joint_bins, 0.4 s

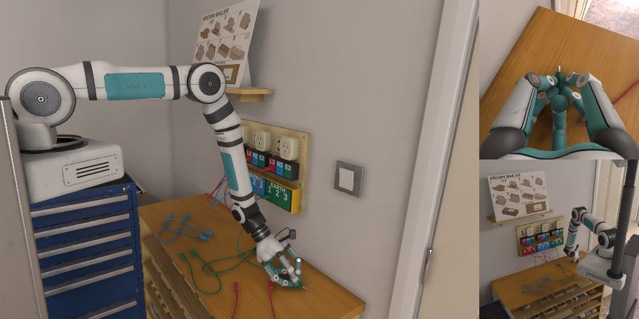R joints 30 78 87 76 -37 124, 486 -412 13, 0 -68 -74, -58 60 -55, 16, tips 0 -18 147, 18 -6 147, 6 7 144, 12 -17 93, -8 -3 144. Torso joints 942. Camera -250 -697 593, 81 53 -26, 55 -84 2

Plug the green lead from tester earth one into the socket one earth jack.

128 127 129 128 128 128 1 128 128 128 128 128 128 128 128 128 128 128 128 128 128 128 128
